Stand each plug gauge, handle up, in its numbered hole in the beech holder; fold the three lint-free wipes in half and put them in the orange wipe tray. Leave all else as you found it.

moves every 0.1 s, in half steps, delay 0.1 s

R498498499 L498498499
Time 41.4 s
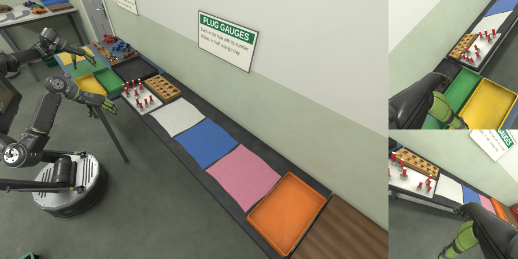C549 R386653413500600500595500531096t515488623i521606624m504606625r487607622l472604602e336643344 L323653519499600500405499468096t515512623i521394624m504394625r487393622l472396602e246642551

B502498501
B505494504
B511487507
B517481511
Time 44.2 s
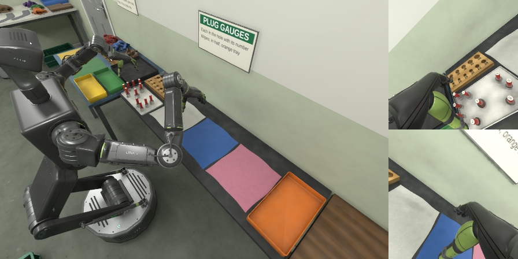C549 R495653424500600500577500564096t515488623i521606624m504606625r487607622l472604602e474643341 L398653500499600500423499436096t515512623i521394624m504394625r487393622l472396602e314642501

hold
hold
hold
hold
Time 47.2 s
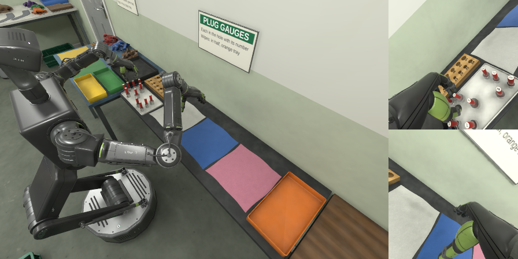C549 R494653424500600500577500564096t515488623i521606624m504606625r487607622l472604602e474643341 L400662496499600500410499456028t515475624i523431625m506431625r490459565l479461559e310645500

L504516493500512500500i500498501
L502516492500512500500
L502516492501514498500
L503516495501514498500
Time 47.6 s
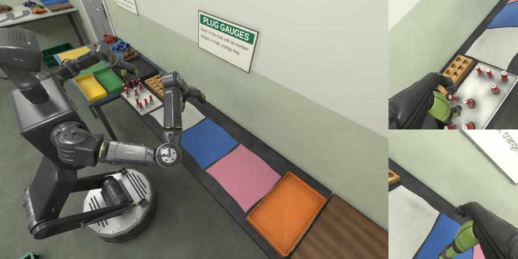C549 R494653424500600500577500564096t515488623i521606624m504606625r487607622l472604602e474643341 L401666495499600500406499466034t515477624i523428626m506428626r490459566l479461560e309647499

L502516494500512500500
L502514494500512500500
L501514496500512500500
L501512498500510500500
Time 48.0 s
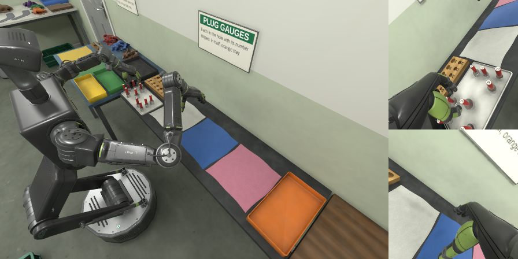C549 R494653424500600500577500564096t515488623i521606624m504606625r487607622l472604602e474643341 L402670494500600500403500476034t515478624i524428626m506428626r490459566l479461560e308648498

L499510498500508500500
L499508498500506500500
hold
L501500498
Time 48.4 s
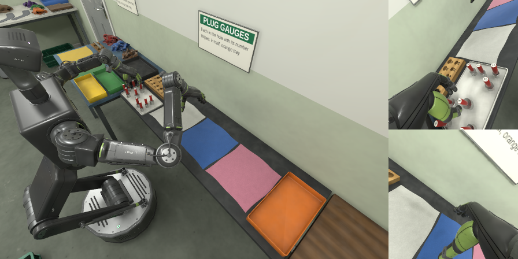C549 R494653424500600500577500564096t515488623i521606624m504606625r487607622l472604602e474643341 L402673494499600500402499482034t515478624i524428626m506428626r490459566l479461560e307648498

hold
L499498498
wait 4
L499496498
hold
L499496498
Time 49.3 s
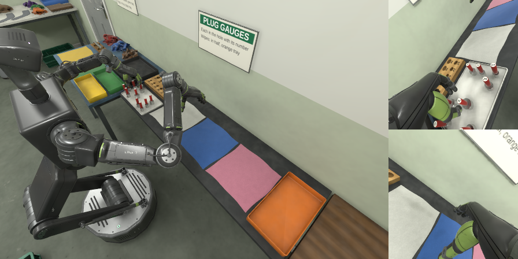C549 R494653424500600500577500564096t515488623i521606624m504606625r487607622l472604602e474643341 L402673494499600500402499482034t515478624i524428626m506428626r490459566l479461560e307649498

hold
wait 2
L499504498
L498508499t500499500i500501500m500502500
L496508499500502500500
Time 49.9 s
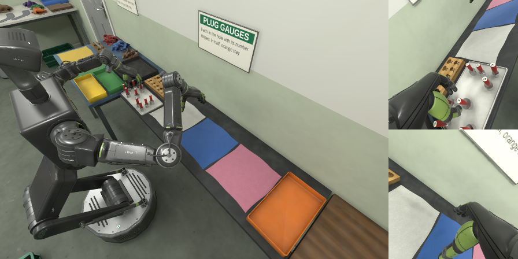C549 R494653424500600500577500564096t515488623i521606624m504606625r487607622l472604602e474643341 L402674493499600500402499482034t515478624i524428626m506428626r490459566l479461560e306649498

L497508497
L499510498
L499510498t500499500i500501500m500501500
L499508498
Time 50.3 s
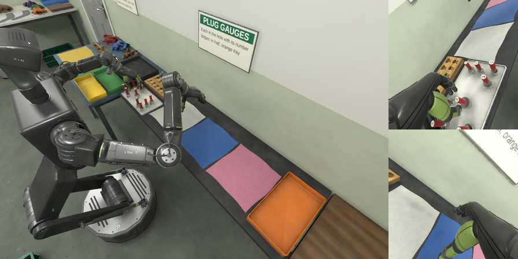C549 R494653424500600500577500564096t515488623i521606624m504606625r487607622l472604602e474643341 L402676493499600500401499483032t515477624i523429626m506430626r490459566l479461560e305649497

L499508498
L498510499t500499500i500502500m500501500
L498510499t500496499i500503499m500503499r500500499l500500499
L501508498t500499500i500501500m500501500r499500500
